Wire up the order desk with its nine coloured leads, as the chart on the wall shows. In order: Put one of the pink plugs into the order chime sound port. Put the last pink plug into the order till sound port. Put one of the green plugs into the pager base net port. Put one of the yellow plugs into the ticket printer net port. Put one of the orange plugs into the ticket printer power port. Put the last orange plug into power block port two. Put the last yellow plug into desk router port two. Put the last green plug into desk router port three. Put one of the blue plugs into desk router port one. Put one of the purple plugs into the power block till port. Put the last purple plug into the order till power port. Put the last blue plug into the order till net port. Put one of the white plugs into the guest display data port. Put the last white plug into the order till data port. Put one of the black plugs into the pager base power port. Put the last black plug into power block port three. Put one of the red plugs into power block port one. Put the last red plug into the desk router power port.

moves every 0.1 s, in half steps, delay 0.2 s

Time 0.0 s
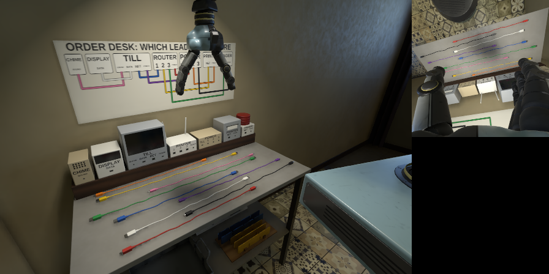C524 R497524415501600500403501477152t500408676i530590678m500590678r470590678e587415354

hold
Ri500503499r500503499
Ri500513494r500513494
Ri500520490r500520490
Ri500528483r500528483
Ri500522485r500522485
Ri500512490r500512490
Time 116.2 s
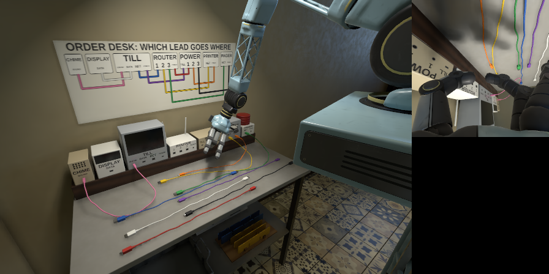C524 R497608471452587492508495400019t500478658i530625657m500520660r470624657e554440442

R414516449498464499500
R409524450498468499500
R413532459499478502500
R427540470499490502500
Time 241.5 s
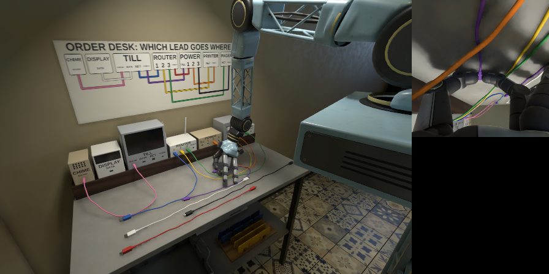C524 R510639460457587478536495407005t500484658i530628654m500512661r470626656e538467447

R500456500502530501500e533450498
R500464500502536501500e529458498
R499468502501536503500e523462497
R500472500499536502500e519466495
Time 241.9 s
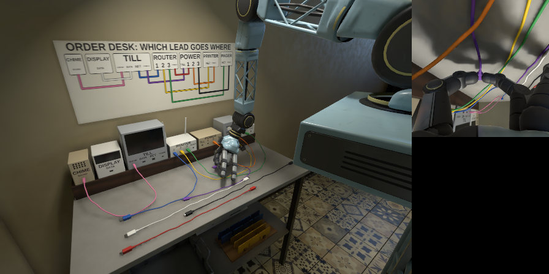C524 R510631460453587485523496403005t500484659i530627655m500512661r470626656e543458446

R499472502500536500500
R499474502500536500500
R496476502500536500500
R497478505500536500500
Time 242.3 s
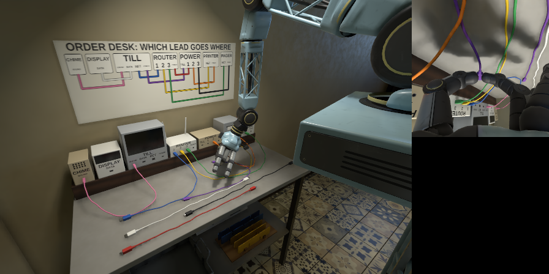C524 R510625461451587499497497400005t500484659i530627655m500512661r470626656e547451445

R498478508501536498500
R495478509503536499500
R492482509502536501500
R489486515500536500500
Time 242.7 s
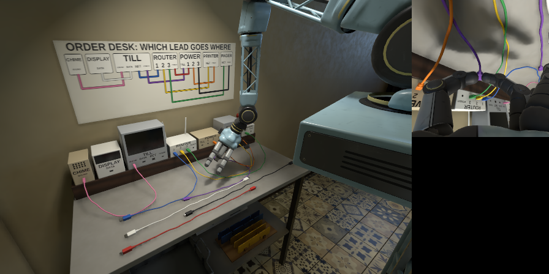C524 R510620462452587512470496405005t500484659i530627655m500512661r470626656e543445440

R489490519501536498500
R486494520501536498500
R484498521501536498500
R483500525501536498500
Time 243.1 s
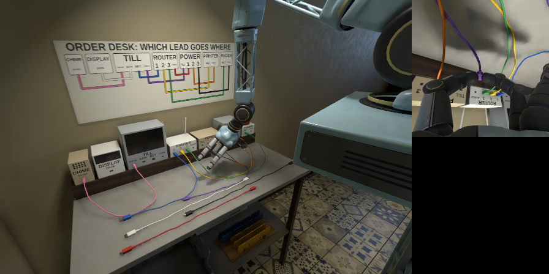C524 R508617465457587524446497416005t500484659i530627655m500512661r470626656e536442435

R483502525501536498500
R482504527501534498500
R480506528501530498500
R480508530500518500500
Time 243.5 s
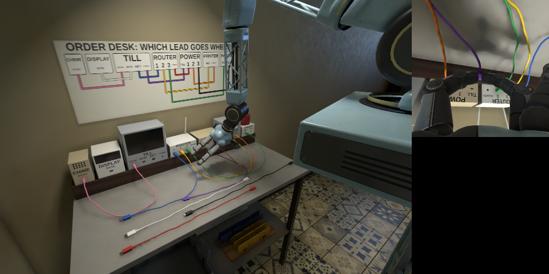C524 R505617471466587534425497434005t500484659i530627655m500512661r470626656e527442429

R482508531
R490504522
R495500509503500499500
R498500499
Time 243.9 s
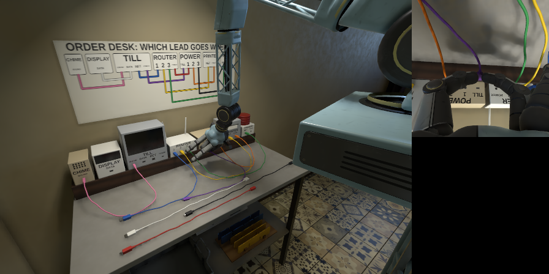C524 R501618477471588539417497445005t500484659i530627655m500512661r470626656e522445426

R499500497500500500500
hold
hold
hold
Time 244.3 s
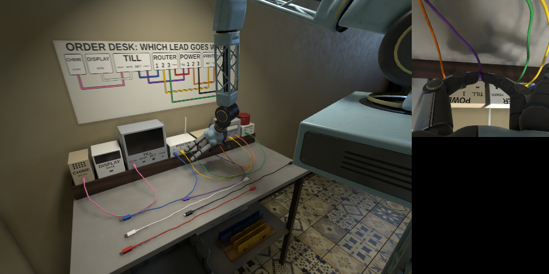C524 R500618478471587540417498445005t500484659i530627655m500512661r470626656e521445426

R495496509
R491494520499502497500
R485492526
R481492529
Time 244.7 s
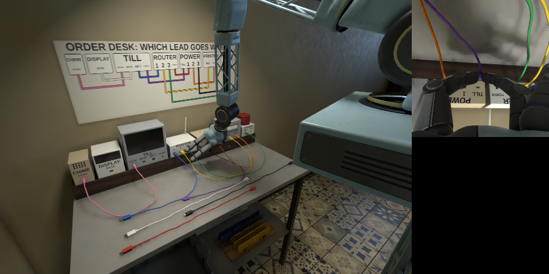C524 R500618479471587539417497445005t500484659i530627655m500512661r470626656e522445426

R485494526498500499500
R490496522
R492498514
hold
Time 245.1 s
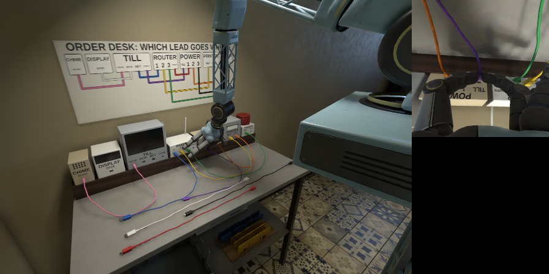C524 R497617484473588539416498446005t500484659i530627655m500512661r470626656e523445427

R498500503
R498500503
R498500503
hold
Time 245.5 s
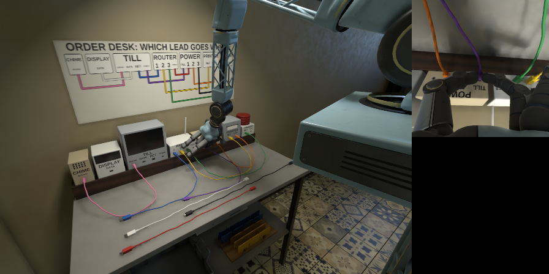C524 R496617486473588539416498446005t500484659i530627655m500512661r470626656e523445427

hold
R499500502
R498500503
hold
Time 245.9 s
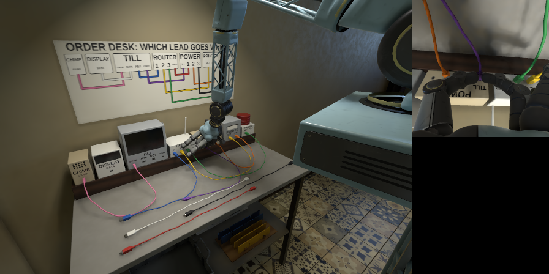C524 R495617487473588539416498446005t500484659i530627655m500512661r470626656e523445428

hold
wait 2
R498500503
R498498503
R499496502
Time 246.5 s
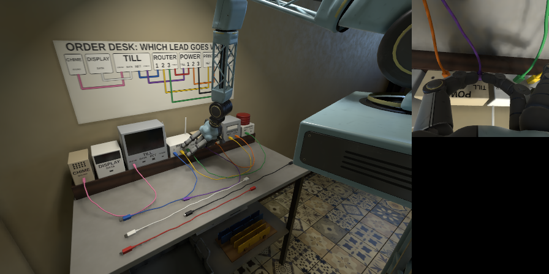C524 R495617487473588539416498446005t500484659i530627655m500512661r470626656e523445428

R499500502
R501504503
R501502503
R499498502
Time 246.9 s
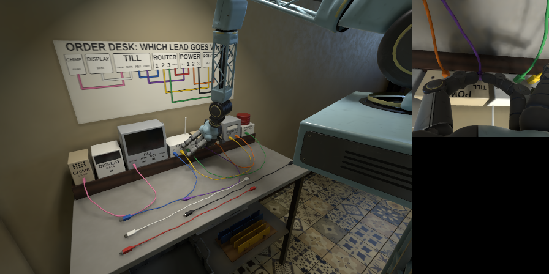C524 R495617487473588538416498446005t500484659i530627655m500512661r470626656e523445428

hold
hold
R493498512
R488498521
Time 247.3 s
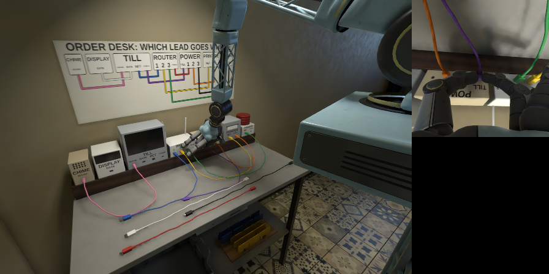C524 R495617487473588539416498446005t500484659i530627655m500512661r470626656e523445428

R488496521
R491498516
hold
hold
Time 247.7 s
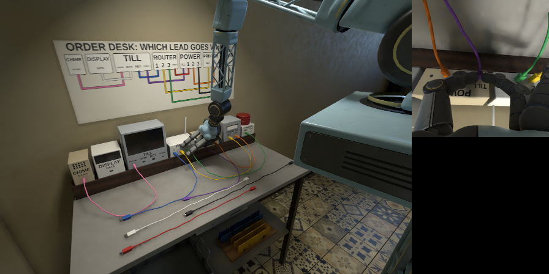C524 R494616489473588538416498445005t500484659i530627655m500512661r470626655e524445428

R495498509t500510494m500484491
R496498507t500500501m500499500
R498500503t500499500m500501500
R500498500t500499500
R505490491500504500500t500498500m500502500
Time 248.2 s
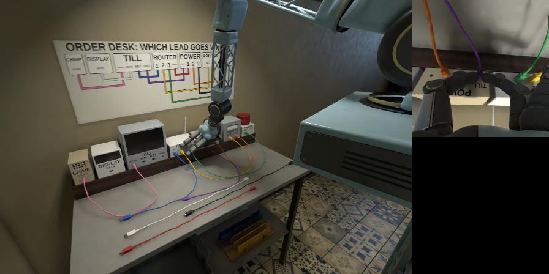C524 R494616489473588538417498445005t500484659i530627655m500512661r470626655e524445428

R512480479t500498500m500502500
R526466455500500500500t500495500m500505500
R536458433500494500500t500495499i500499501m500506499r500499501
R524466422500482500500t500497499
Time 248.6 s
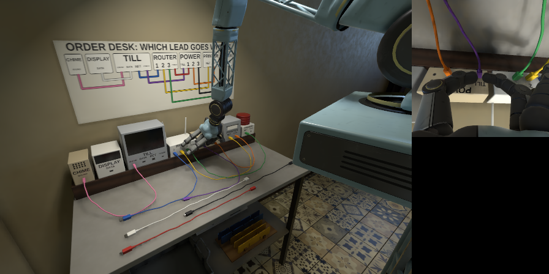C524 R496613486473588539416498446009t500482659i530627655m500514661r470626655e523443426

R505480420500470500500i500498502m500502499
R490492425498466499500
R485498434497464501500
R483500442499464502500
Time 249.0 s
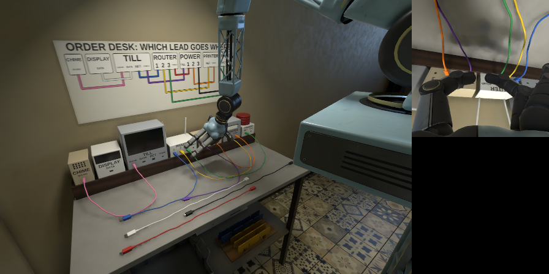C524 R499607469467588535426499433017t500479658i530625656m500519660r470625656e525434421

R482500446499464502500e525494517
R481502448497464501500e528498520
R481502452497464501500e526500519
R482502455497464501500e522500517
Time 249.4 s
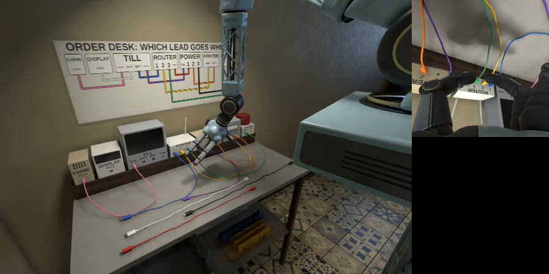C524 R495607457459588525445498416017t500479658i530625657m500519660r470625656e528432422

R480502454496464502500e520502518
R480502454496464502500e520504518
R480504454499462502500e520506518
R480504454499462502500
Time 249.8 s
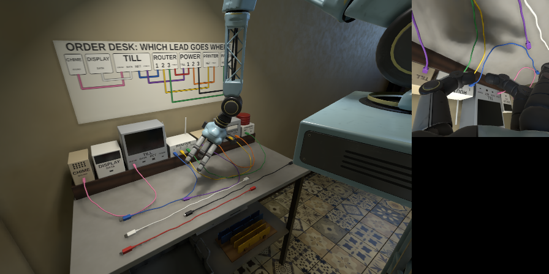C524 R491607446454588512469497405017t500479658i530625657m500519660r470625656e531432425

R478504453497464501500
R478504453497466501500
R477506452497464501500
R474508448497464501500
